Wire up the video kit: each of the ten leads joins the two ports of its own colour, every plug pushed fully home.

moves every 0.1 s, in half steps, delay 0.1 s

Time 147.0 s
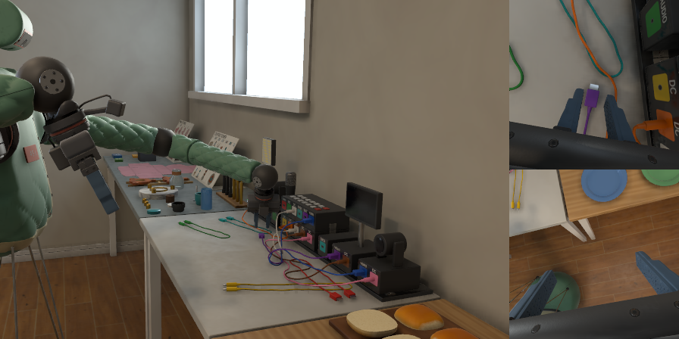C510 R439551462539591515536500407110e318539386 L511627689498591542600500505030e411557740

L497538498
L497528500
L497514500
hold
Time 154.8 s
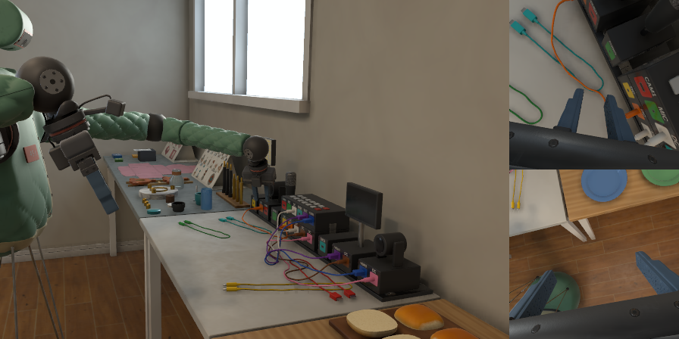C510 R439551462539591515536500407110e318539386 L509604700510591540597499476030e402543750

L439520594500440503500
L440520593502440501500e459508522
L440524593500442500500e460508521
L439524594500442500500e458508521
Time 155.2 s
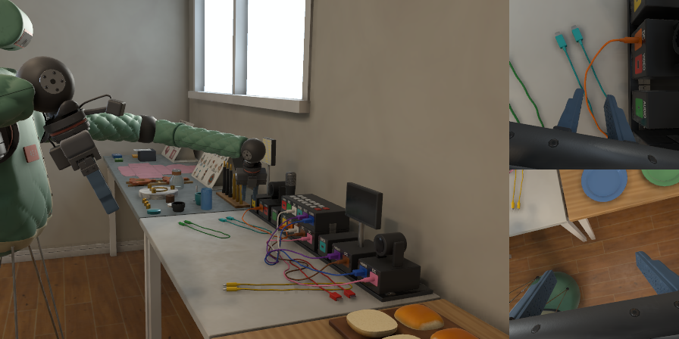C510 R439551462539591515536500407110e318539386 L497608720492591541598500520030e392545756

L439524594500440500500e456512520
L443526589500442500497e461514516
L447534580502450501500e469512512
L456542564502458501497
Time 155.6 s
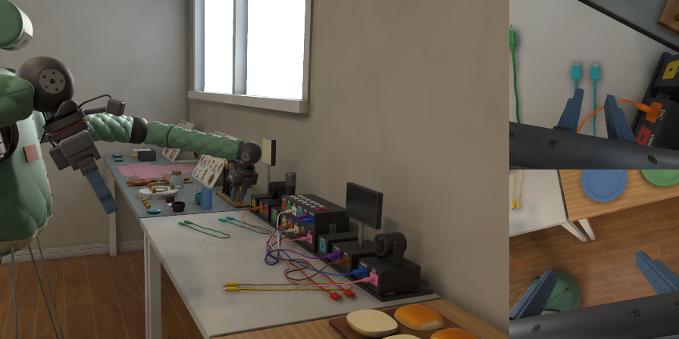C510 R439551462540591515536500407110e318539386 L485614739475591533581500559027e381547761

L476542537500476500500
L491536513
L498520499
hold
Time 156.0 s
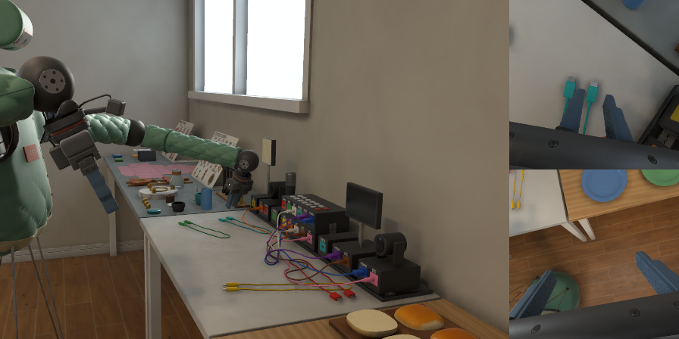C510 R439551462539591515536500407110e318539386 L480623746470591529571501571027e377550762

hold
L497498500
L497500500
L497512500
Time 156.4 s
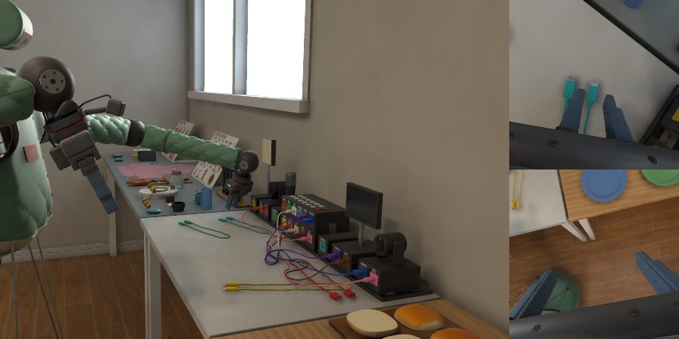C510 R439551462539591515536500407110e318539386 L480624746470591530571500570027e377550762

L496526502
L496538502500498500500
L496542502
L497534500
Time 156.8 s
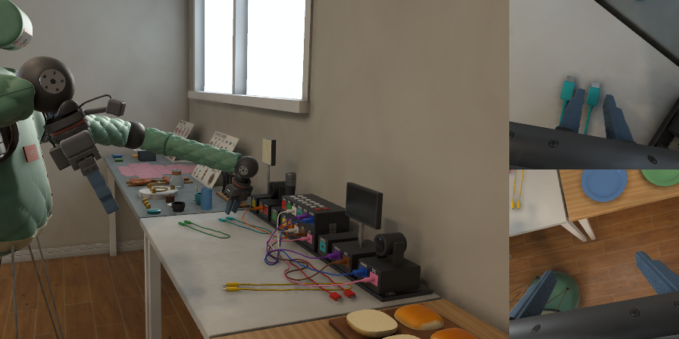C510 R439551462539591515536500407110e318539386 L480630746470591529571500571027e377552762

L497526500
L497512500
hold
hold
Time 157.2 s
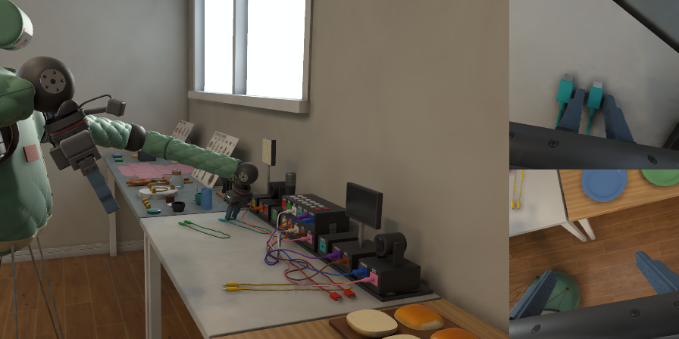C510 R439551462539591515536500407110e318539386 L480635746470591529570500571027e377555761

L500498500500500500473
hold
hold
hold
hold
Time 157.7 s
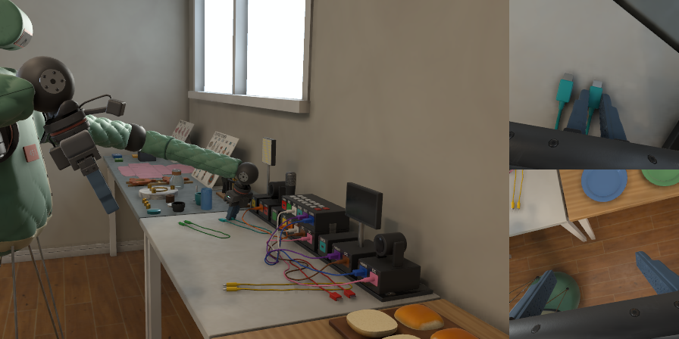C510 R439551462539591515536500407110e318539386 L480635746470591529570500571016e378555761

hold
L497478500e504488501
L498456499501502498500
L502432484501508498500
L506424465500518500500
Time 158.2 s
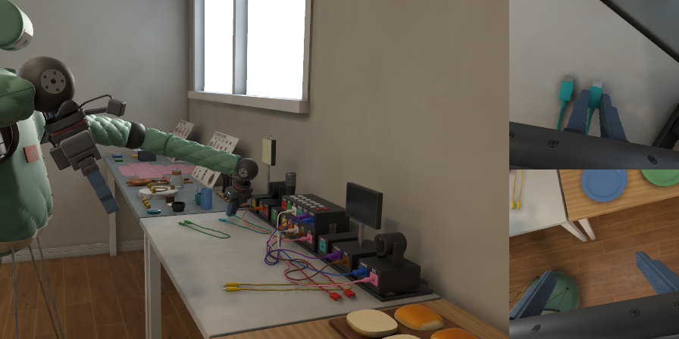C510 R439551462539591515536500407110e318539386 L480629746471591530571500570016e377552762

L515434432499534502500
L519456405499548502500e534488487
L525468390500558500500e542490483
L529470388500562500500e547494480
